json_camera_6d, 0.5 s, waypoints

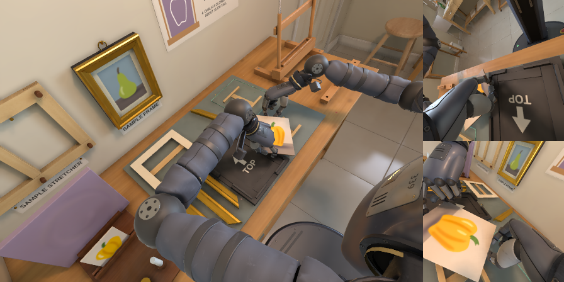R 231 -100 824, -4 76 65, -99 -10 5, 6, tips 14 31 124, 15 62 125, 6 44 75, -10 40 66, -22 39 60. L 147 25 729, -11 34 93, -99 -16 -6, 0, tips 33 -78 95, 30 -113 118, 6 -40 64, -10 -37 59, -22 -38 55. Base. Camera 691, -11 -59 -80
{"right": {"position": [0.231, -0.100, 0.824], "rotation": [-0.107, 0.644, -0.758, -0.993, -0.103, 0.053], "gripper": 0.006, "thumb": [0.014, 0.031, 0.124], "index": [0.015, 0.062, 0.125], "middle": [0.006, 0.044, 0.075], "ring": [-0.010, 0.040, 0.066], "little": [-0.022, 0.039, 0.060]}, "left": {"position": [0.147, 0.025, 0.729], "rotation": [-0.128, 0.926, -0.356, -0.985, -0.160, -0.061], "gripper": 0.000, "thumb": [0.033, -0.078, 0.095], "index": [0.030, -0.113, 0.118], "middle": [0.006, -0.040, 0.064], "ring": [-0.010, -0.037, 0.059], "little": [-0.022, -0.038, 0.055]}, "base": [0.000, 0.000, 0.000]}

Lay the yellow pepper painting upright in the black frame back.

{"right": {"position": [0.130, -0.052, 0.801], "rotation": [0.400, 0.534, -0.745, -0.916, 0.211, -0.340], "gripper": 0.007, "thumb": [0.020, 0.031, 0.125], "index": [0.015, 0.063, 0.126], "middle": [0.006, 0.043, 0.075], "ring": [-0.010, 0.041, 0.066], "little": [-0.021, 0.039, 0.060]}, "left": {"position": [0.131, 0.080, 0.688], "rotation": [0.375, 0.854, -0.361, -0.900, 0.242, -0.362], "gripper": 0.000, "thumb": [0.033, -0.078, 0.095], "index": [0.022, -0.108, 0.122], "middle": [0.006, -0.040, 0.064], "ring": [-0.010, -0.037, 0.060], "little": [-0.022, -0.038, 0.055]}, "base": [0.000, 0.000, 0.000]}
